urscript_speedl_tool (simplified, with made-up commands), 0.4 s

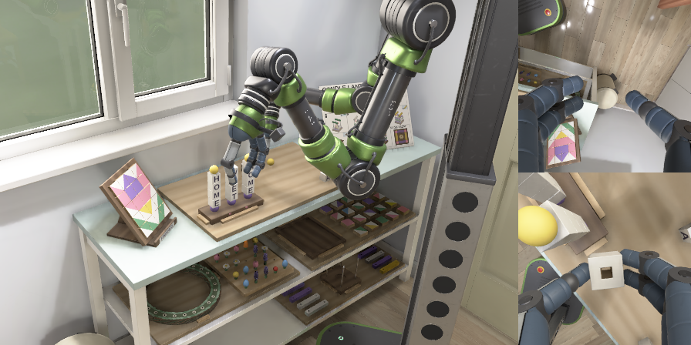R 31 893 1695, -21 98 -3, -16 0 99, 26, tips 0 -20 144, 12 23 146, -12 23 146. L -17 577 1012, -6 100 -3, -62 -6 -79, 43, tips 0 30 146, 12 -30 146, -12 -29 146. Base. Camera 1075, 2 49 87, 100 -3 0

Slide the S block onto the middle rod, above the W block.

right: speedl(in_tool([0.088, -0.044, -0.181, -0.20, -0.03, 0.77]), a=5)
right: rq_move(233)
right: set_thumb([0.000, -0.003, 0.002])
right: set_index([0.000, 0.003, 0.002])
right: set_middle([0.000, 0.003, 0.001])
left: speedl(in_tool([0.000, 0.000, 0.000, 0.00, 0.00, 0.00]), a=5)
left: rq_move(168)
left: set_thumb([0.000, 0.000, 0.000])
left: set_index([0.000, 0.000, 0.000])
left: set_middle([0.000, 0.000, 0.000])
set_base([0.000, 0.000, 0.000])
